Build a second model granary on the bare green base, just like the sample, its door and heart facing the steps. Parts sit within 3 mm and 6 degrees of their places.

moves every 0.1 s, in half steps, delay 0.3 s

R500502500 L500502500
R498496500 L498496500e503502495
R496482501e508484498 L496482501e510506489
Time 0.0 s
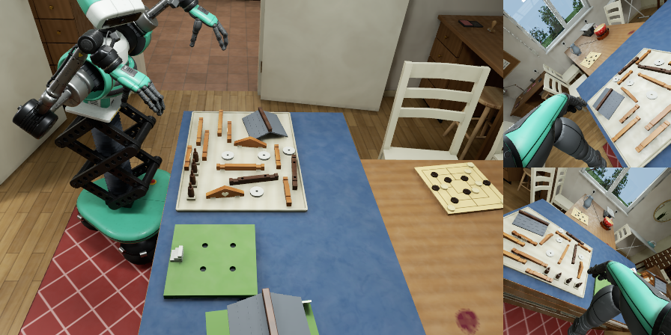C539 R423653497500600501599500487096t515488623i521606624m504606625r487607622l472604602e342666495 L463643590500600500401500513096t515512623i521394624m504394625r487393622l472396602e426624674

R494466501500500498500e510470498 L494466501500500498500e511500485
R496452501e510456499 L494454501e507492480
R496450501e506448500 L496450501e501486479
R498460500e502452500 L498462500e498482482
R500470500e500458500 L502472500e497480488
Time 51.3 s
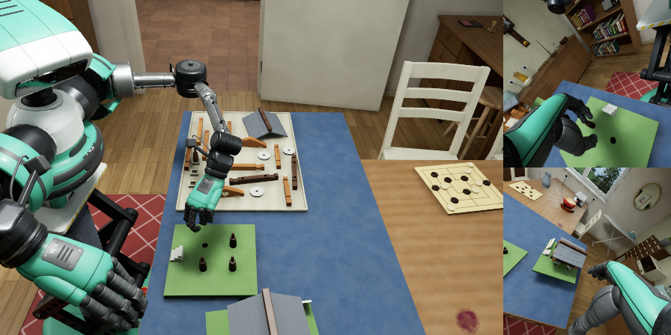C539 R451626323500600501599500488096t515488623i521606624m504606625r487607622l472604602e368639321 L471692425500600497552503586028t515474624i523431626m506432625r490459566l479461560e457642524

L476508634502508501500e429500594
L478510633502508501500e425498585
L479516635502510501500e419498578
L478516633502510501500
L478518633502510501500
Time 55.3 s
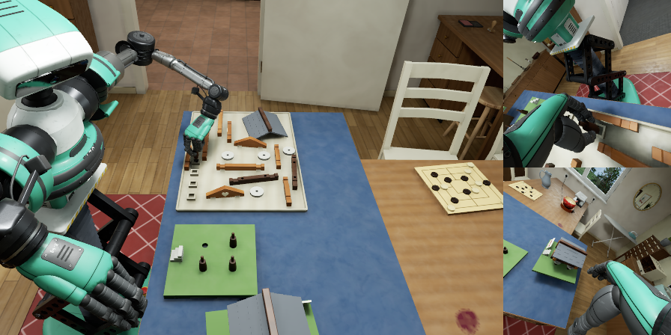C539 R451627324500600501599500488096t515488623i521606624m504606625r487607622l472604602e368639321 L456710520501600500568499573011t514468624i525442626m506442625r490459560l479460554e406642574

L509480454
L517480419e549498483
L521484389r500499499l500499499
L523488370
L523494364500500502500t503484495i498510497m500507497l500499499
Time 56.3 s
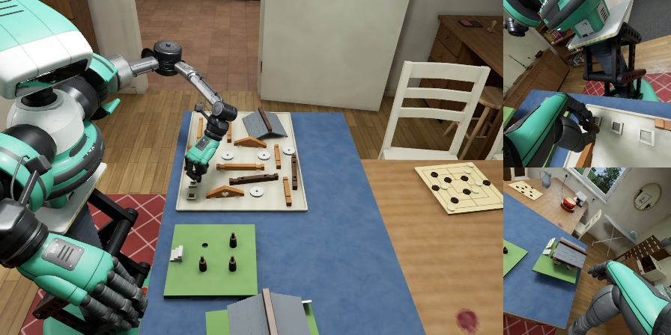C539 R451627324500600501599500488096t515488623i521606624m504606625r487607622l472604602e368639321 L464704475499600501569500573011t515467624i524442626m506442625r490457556l478458551e436645557

L525510364e563508389
L524514368e550508388
L523518379e538510391
L517522405e523510412
L512528433e512512435
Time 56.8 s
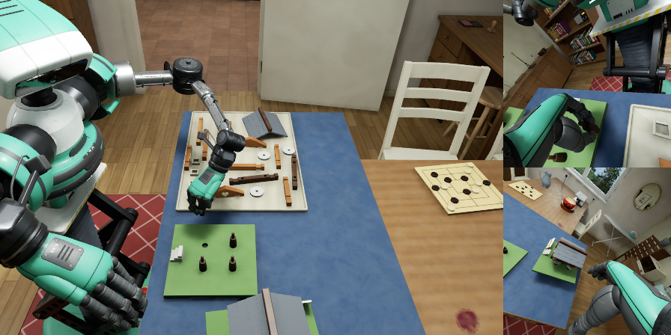C539 R451627323500600501599500488096t515488623i521606624m504606625r487607622l472604602e368639321 L470706439499600501569500573011t515467624i524442626m506442625r490457556l478458551e455648528

L508526465
L501526489
Lt503484495i498510497m500506497
Lt502487496i498508497m500505497
hold
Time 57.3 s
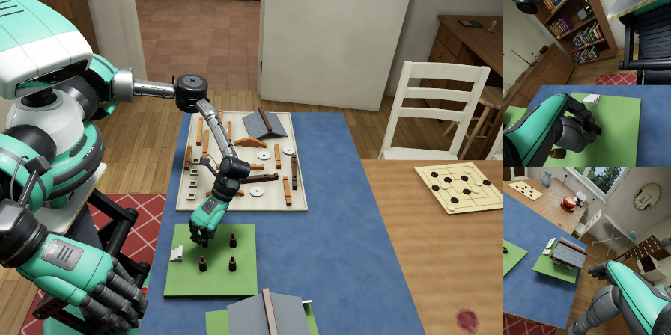C539 R451627323500600501599500488096t515488623i521606624m504606625r487607622l472604602e368639321 L473711424499600501569500573011t515467624i524442626m506442625r490457556l478458551e458651513

Li498509497
L500504500
L502504500499500502500
L502506501497500505500
L502510500
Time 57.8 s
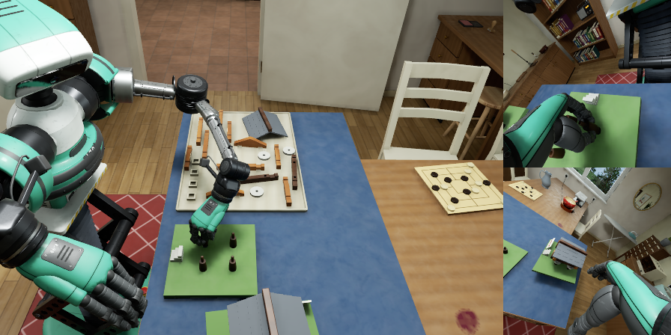C539 R451627323500600501599500488096t515488623i521606624m504606625r487607622l472604602e368639321 L473712424500600500569500573011t515468624i524442626m506441625r490457556l478458551e458652513

L500512500
L500512500
L500514500t502486496
L500514500m500505498
L500512500
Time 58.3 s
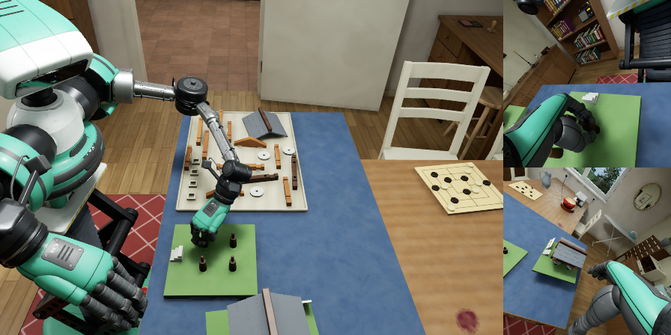C539 R451627323500600501599500488096t515488623i521606624m504606625r487607622l472604602e368639321 L473713424498600499569502573011t515468624i524442626m506441625r490457556l478458551e458653513

L500508500
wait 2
L500504500t501493498i499505498m500503499
Lt501500500i500501500m500501500
L500506500t500501500i500499500m500499500
Lt500502500i500498500m500498500
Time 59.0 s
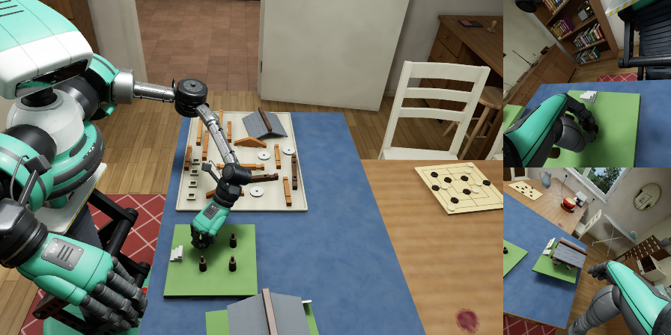C539 R451627323500600501599500488096t515488623i521606624m504606625r487607622l472604602e368639321 L473716424498600499568502573011t515468624i524442626m507441625r490457556l478458551e457654513

Lt500502500i499498500m500497500
Lt500502500i500497500m500497500
Lt500507500i499489499m500492500r500501504l501502502
Lt500505500i500491499l501502503
Lt500503500i499494499r500502507l501502506
Li500499500
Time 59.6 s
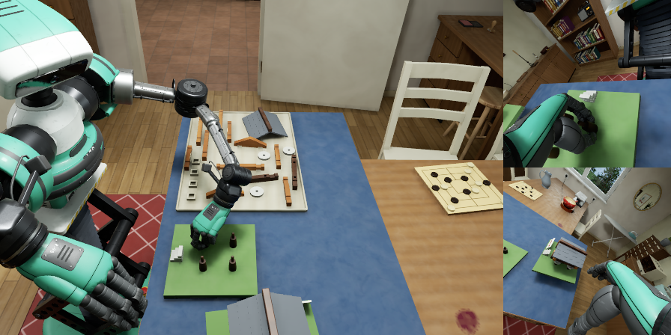C539 R451627323500600501599500488096t515488623i521606624m504606625r487607622l472604602e368639321 L473716424498600499568502573018t515471625i524439626m507438625r490457556l478458551e457655512

L500500500r500500503l500501503
Lr500500502l500500502
L500500500r500500502l500500502
L500500500
L500490500r500500502
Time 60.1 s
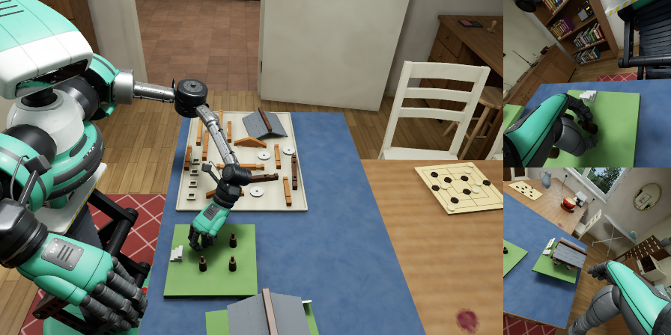C539 R451627323500600501599500488096t515488623i521606624m504606625r487607622l472604602e368639321 L473716424498600499568502573030t515475625i524431626m507431625r490459563l479461557e457655512

L500476500r500501501
L503450503e504466509
L504424509e505454513
L514424521
L524452539
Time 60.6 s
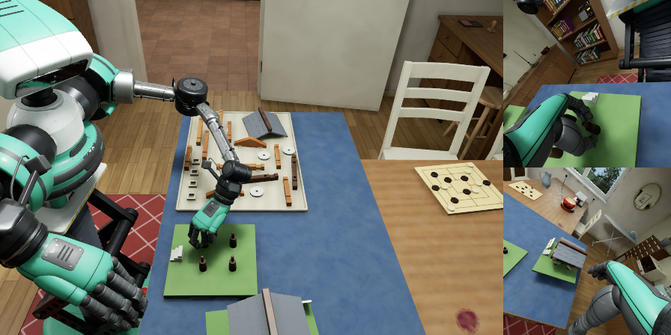C539 R451627323500600501599500488096t515488623i521606624m504606625r487607622l472604602e368639321 L473712424498600499568502573029t515475625i524431626m507431625r490460566l479461559e457653513

L525484541t500494500i500506500m499505500
L520504528
L510510514t500494500i500506500m500505500
Lt500495500i500506500m500505500
L500504500t500495500i500506500m500505500
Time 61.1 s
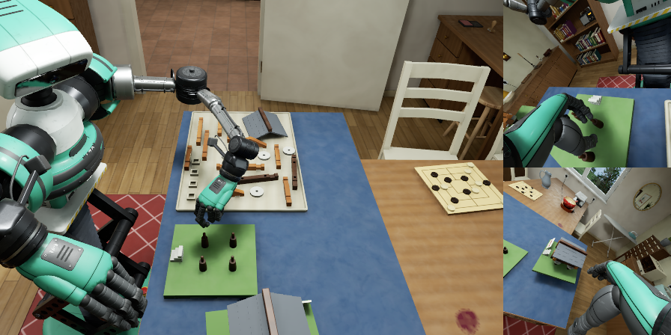C539 R451627324500600501599500488096t515488623i521606624m504606625r487607622l472604602e368639321 L478699431498600499568502573025t515473625i524434626m506433625r490460566l479461559e457647518

Lt500495500i500506500m500505500
Lt500495500i500507500m500505500
Lt500495500i500506500m500505500
Lt500499501i500500501m500505499
Lt499513502i500483503m499511490
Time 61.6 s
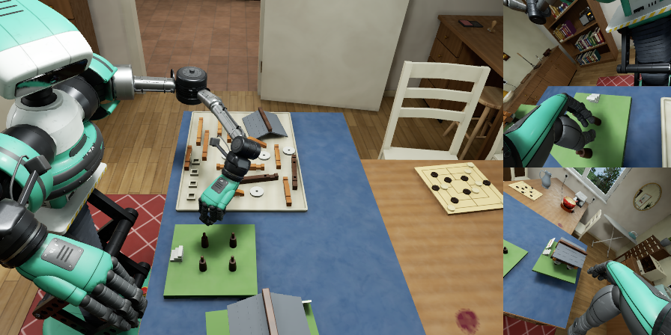C539 R451627323500600501599500488096t515488623i521606624m504606625r487607622l472604602e368639321 L479700432498600499569502573008t515465625i524443626m506441625r490460566l479461559e457647519

Lt500532502i498467503m499516471
Lt501538500i494460499m500511457
Lt501537496i494469496m501503463
Lt500524496i495480496
Li496486496
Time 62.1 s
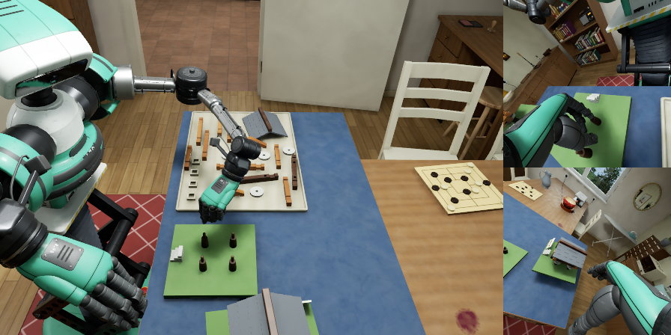C539 R451627323500600501599500488096t515488623i521606624m504606625r487607622l472604602e368639321 L479700432498600499568502573035t515488627i522417629m505461597r490460566l479461559e457647519

Li497490497m500498496
Lt500499500i497499499
L508496515t500494501i499508501
L520488532500498500500t500488501i499512501
L538492561500494500500t500487500i500508499e494486533
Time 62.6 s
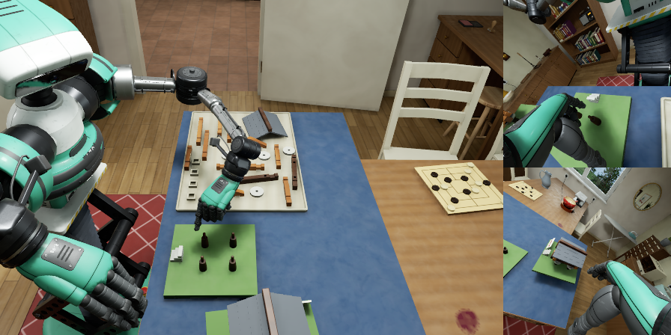C539 R451627323500600501599500488096t515488623i521606624m504606625r487607622l472604602e368639321 L479700432498600499568502573070t515512623i515396624m506457575r490460566l479461559e457647519

L555502587500494500500t500487495e489488544
L566514605500492498500t500488488i500506491e489496544
L570524612501492498500t500493491i500506491e486502541
L569534610501492498500e487506530
L567542609502492500500t500498495i500503492e492510517
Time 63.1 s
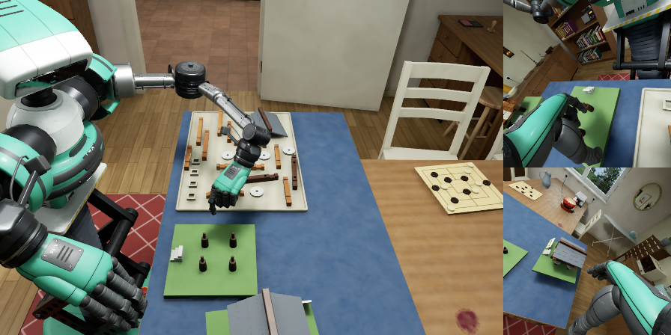C539 R451627323500600501599500488096t515488623i521606624m504606625r487607622l472604602e368639321 L488699447498600499566502575047t515495622i515410625m506456574r490460566l479461559e456646525

L560552600502492500500t500495496i500502501e495514505
L556562589501494498500t500498497i500499501e500518494
L541566564501496498500t500498500i500501500
L524562539t500497500i501506497m500500498r500500499l500500499
L512548515t500492499i501510496m500500497r500500497l501500497
